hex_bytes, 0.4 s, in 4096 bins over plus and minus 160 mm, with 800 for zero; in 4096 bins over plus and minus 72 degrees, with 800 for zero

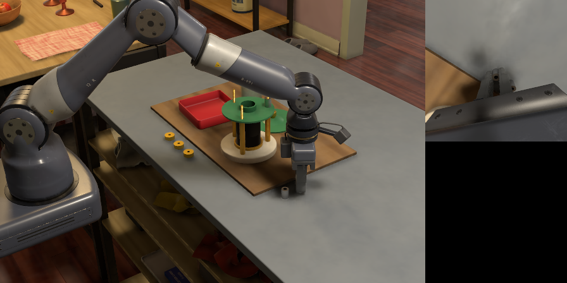R 159 823 1154, 0 100 0, -4 0 -100, 14. Base. Camera 842, -2 52 85, 100 4 0

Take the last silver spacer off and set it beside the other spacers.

8018037DC800800800BB2800800800
